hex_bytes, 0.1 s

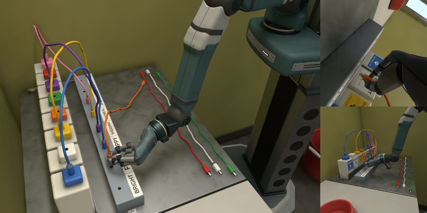R -132 631 535, -98 22 -2, 2 -1 -100, 2, tips 16 34 124, 16 57 125, 6 45 63. Base. Camera 726, 1 64 77, 100 -1 0

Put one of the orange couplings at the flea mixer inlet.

8037FB8007FE7F57FBFFF7F27A88327EA84A83D800800800800800800
